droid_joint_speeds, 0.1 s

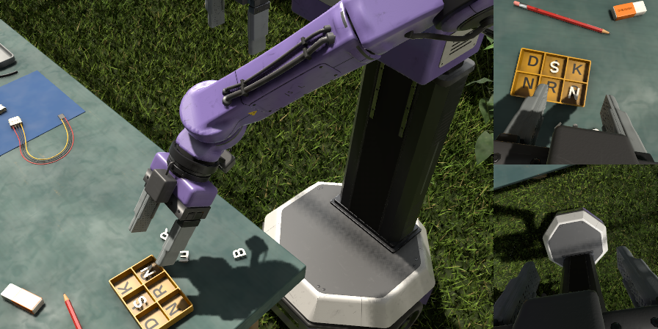R joints 137 32 70 119 100 94 -132, 354 -57 236, 0 0 -100, 0 -100 0, 94. L joints 124 11 35 93 73 40 -105, 632 94 72, 57 -1 -82, -2 -100 0, 65. Torso joints 692. Camera 822 540 698, -45 -54 -71, -77 64 0

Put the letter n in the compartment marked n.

[0.00, 0.00, 0.00, 0.00, 0.00, 0.00, 0.00, 0.00, -0.16, -0.06, -0.03, -0.14, -0.06, -0.05, 0.06, 0.73, 0.000]
